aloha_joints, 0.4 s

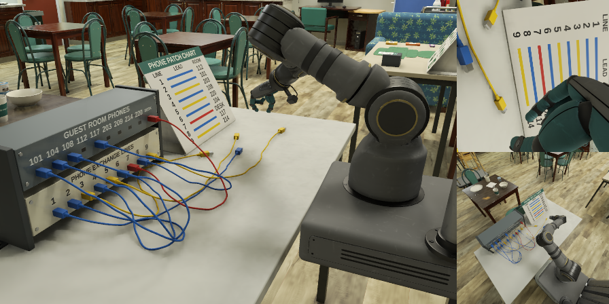R joints -6 60 -73 107 118 58 -140, 439 -370 943, 11 -53 -84, 98 19 1, 13, tips 13 21 105, 13 57 105, 5 36 62. Torso joints 571. Base. Camera 48 768 1312, 37 -84 -39, -91 -40 0
[-0.101, 1.047, -1.271, 1.871, 2.060, 1.013, -2.441, 0.16, 0.013, 0.021, 0.105, 0.013, 0.057, 0.105, 0.005, 0.036, 0.062, 0.571, 0.000, 0.000, 0.000]

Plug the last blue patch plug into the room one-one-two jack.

[0.210, 1.196, -1.189, 1.552, 2.065, 0.881, -2.243, 0.16, 0.013, 0.021, 0.105, 0.013, 0.058, 0.105, 0.005, 0.037, 0.062, 0.572, 0.000, 0.000, 0.000]
